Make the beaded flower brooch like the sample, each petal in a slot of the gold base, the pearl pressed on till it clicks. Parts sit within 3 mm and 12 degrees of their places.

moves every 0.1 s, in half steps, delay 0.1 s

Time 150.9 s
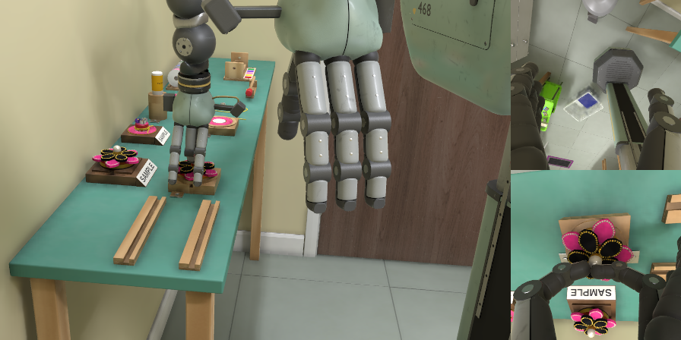C523 R475609514500600507492507401006t500484630i523596634m500507627r477596634e503503567 L514545363500600500476500597126t500576645i523426647m500426647r477426647e578446330

R503496500493500500500m500507501
R503494500490500500500
R504494501492500501500i500501499m500500501
R503496500493500502500m500499500
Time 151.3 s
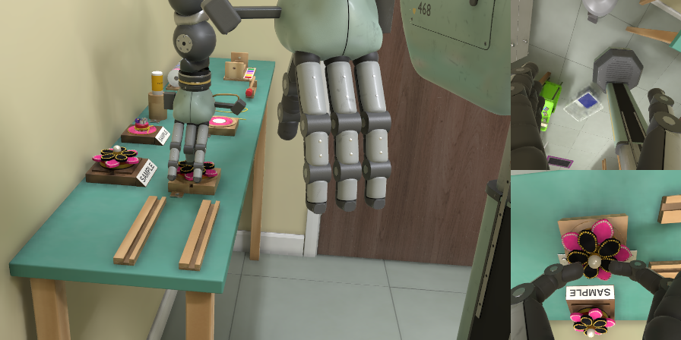C523 R475608514500600503492503400027t500477629i523602630m500522630r477602629e505503570 L514545363500600500476500597126t500576645i523426647m500426647r477426647e578446330

hold
hold
R503504500
R503506500
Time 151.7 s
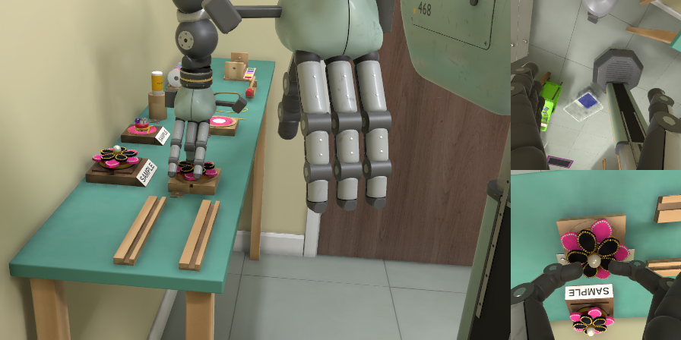C523 R475608514500600500492500400027t500476629i523602629m500521631r477602629e507504571 L514545363500600500476500597126t500576645i523426647m500426647r477426647e578446330

R502506501
R500504500
hold
R501500498
